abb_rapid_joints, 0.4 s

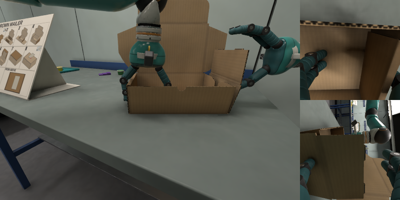R joints 54 50 -15 69 137 -85 -80, 540 -188 127, -5 100 -8, 1 8 100, 126, tips 0 -76 143, 12 68 146, -12 68 147. L joints 100 36 -72 83 82 -92 -18, 531 40 24, 5 7 -100, -7 100 7, 88, tips 0 54 146, 12 -50 147, -12 -53 147. Torso joints 437. Base. Head 4 22. Camera 195 6 152, 92 6 -38, 6 -100 0
T_ROB_R: MoveAbsJ [54.0,50.3,-15.1,69.3,137.4,-84.9,-80.1], vmax, fine, tool0;
T_ROB_R: g_MoveTo 126.1;
T_ROB_R: Set_thumb [0.0,-75.6,143.4];
T_ROB_R: Set_index [11.5,67.8,146.5];
T_ROB_R: Set_middle [-11.5,68.0,146.6];
T_ROB_L: MoveAbsJ [99.9,35.7,-72.1,83.1,82.3,-91.7,-18.0], vmax, fine, tool0;
T_ROB_L: g_MoveTo 88.3;
T_ROB_L: Set_thumb [0.0,53.8,145.9];
T_ROB_L: Set_index [11.5,-50.5,146.9];
T_ROB_L: Set_middle [-11.5,-52.7,146.8];
Set_torso [437.2];
Set_base [0.0,0.0,0.0];
Set_head [3.5,22.2];

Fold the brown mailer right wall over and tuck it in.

T_ROB_R: MoveAbsJ [53.3,48.2,-14.8,66.4,142.1,-85.7,-83.3], vmax, fine, tool0;
T_ROB_R: g_MoveTo 106.9;
T_ROB_R: Set_thumb [0.0,-66.0,146.4];
T_ROB_R: Set_index [11.5,67.8,146.6];
T_ROB_R: Set_middle [-11.5,68.0,146.7];
T_ROB_L: MoveAbsJ [99.9,34.8,-73.2,82.6,81.3,-92.0,-17.5], vmax, fine, tool0;
T_ROB_L: g_MoveTo 93.8;
T_ROB_L: Set_thumb [0.0,53.6,145.8];
T_ROB_L: Set_index [11.5,-60.5,146.9];
T_ROB_L: Set_middle [-11.5,-53.1,146.8];
Set_base [-0.1,-0.1,0.0];
Set_head [3.5,22.0];
